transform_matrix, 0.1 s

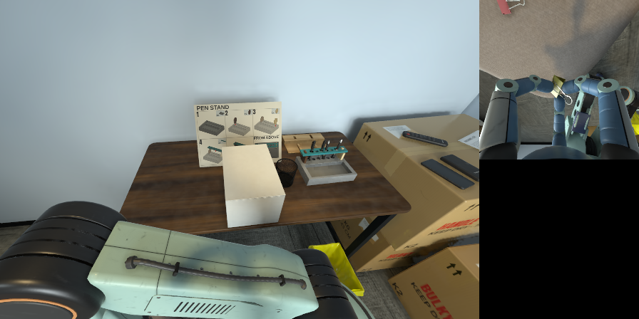R 221 263 571, -8 10 -99, -20 -98 -9, 16, tips 0 -18 132, 13 7 131, -13 8 131. Base. Head -58 42. Camera 33 139 1385, 40 -63 -67, -85 -53 0
matrix: 0.977 -0.200 -0.076 0.221 -0.192 -0.976 0.103 0.263 -0.095 -0.086 -0.992 0.571; gripper: 0.016; thumb: 0.000 -0.018 0.132; index: 0.013 0.007 0.131; middle: -0.013 0.008 0.131
base: 0.000 0.000 0.000
head: -1.010 0.732

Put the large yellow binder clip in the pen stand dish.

matrix: 0.966 -0.155 -0.205 0.212 -0.115 -0.974 0.196 0.220 -0.230 -0.166 -0.959 0.612; gripper: 0.012; thumb: 0.000 -0.016 0.130; index: 0.011 0.007 0.130; middle: -0.011 0.007 0.130
